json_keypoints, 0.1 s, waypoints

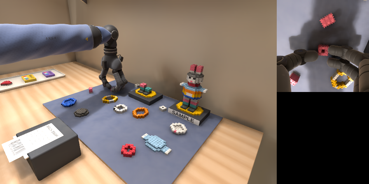R 870 -54 20, -1 0 -100, 12 -99 0, 19, tips 0 -21 158, 15 20 160, -15 20 160. Base. Camera 417 -638 356, 67 60 -43, 68 -74 2
{"arm": {"points": [871.2, -53.5, 140.1, 867.9, -34.4, 20.1, 872.4, -73.2, 20.1], "thumb": [0.0, -21.4, 158.2], "index": [15.2, 20.0, 160.1], "middle": [-15.2, 20.5, 160.2]}, "base": [0.0, 0.0, 0.000]}

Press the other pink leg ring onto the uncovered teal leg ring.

{"arm": {"points": [871.0, -52.7, 141.3, 868.2, -36.6, 21.2, 872.0, -69.5, 21.3], "thumb": [0.0, -16.4, 158.2], "index": [15.2, 16.0, 160.1], "middle": [-15.2, 16.5, 160.2]}, "base": [-0.3, 0.3, 0.000]}
